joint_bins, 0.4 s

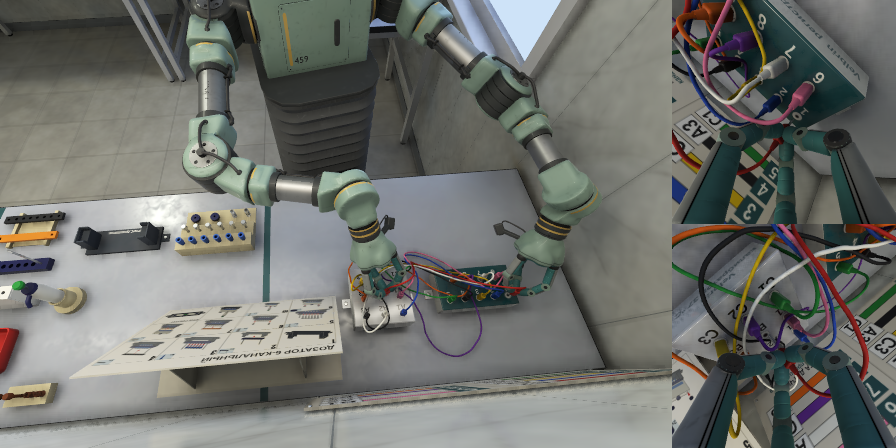R joints 79 15 -83 81 72 -81 77, 684 -5 126, 59 16 -79, 76 21 61, 3, tips 0 -6 141, 11 3 143, -11 3 143. L joints 73 31 -64 41 105 -67 -16, 760 298 85, 50 -34 -79, -66 44 -61, 3, tips 0 7 141, 11 -3 143, -11 -3 143. Torso joints 352. Base. Camera 819 -153 777, -44 12 -89, 28 96 0

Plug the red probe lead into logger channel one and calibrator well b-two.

128 129 128 128 128 129 127 20 128 127 128 128 128 128 128 128 128 129 124 132 118 134 122 115 19 128 129 129 128 128 128 128 128 128 128 128 128 128
